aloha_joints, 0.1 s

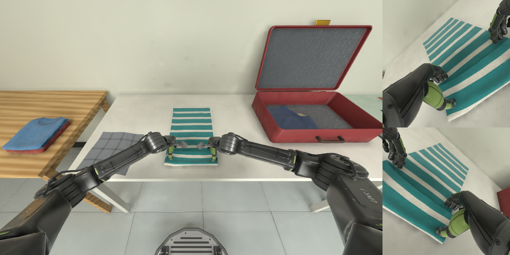R joints 57 37 -83 102 31 -65 71, 496 -104 28, -5 6 -100, 100 8 -5, 62, tips 15 8 125, 21 85 125, 4 85 126, -13 87 122, -28 88 109. L joints 42 31 -62 101 25 -72 56, 503 96 30, -5 -6 -100, -99 10 4, 60, tips 15 -10 124, 21 -85 125, 4 -85 125, -12 -86 122, -27 -88 109. Torso joints 416. Base. Head 0 46. Camera 104 0 626, 69 0 -72, 0 -100 0
[0.737, 0.549, -1.076, 1.758, 0.442, -1.251, 0.970, 0.63, 0.015, -0.010, 0.124, 0.021, -0.085, 0.125, 0.004, -0.085, 0.125, -0.012, -0.086, 0.122, -0.027, -0.088, 0.109, 1.000, 0.646, -1.447, 1.787, 0.536, -1.142, 1.237, 0.65, 0.015, 0.008, 0.125, 0.021, 0.085, 0.125, 0.004, 0.085, 0.126, -0.013, 0.087, 0.122, -0.028, 0.088, 0.109, 0.416, 0.000, 0.000, 0.000, 0.001, 0.801]

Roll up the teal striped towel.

[0.728, 0.546, -1.080, 1.748, 0.432, -1.236, 0.974, 0.64, 0.015, -0.008, 0.124, 0.021, -0.086, 0.125, 0.004, -0.086, 0.125, -0.012, -0.087, 0.122, -0.027, -0.088, 0.109, 0.988, 0.643, -1.450, 1.778, 0.517, -1.129, 1.243, 0.66, 0.015, 0.008, 0.125, 0.021, 0.085, 0.125, 0.004, 0.086, 0.126, -0.013, 0.086, 0.122, -0.028, 0.088, 0.109, 0.416, 0.000, 0.000, 0.000, 0.001, 0.799]
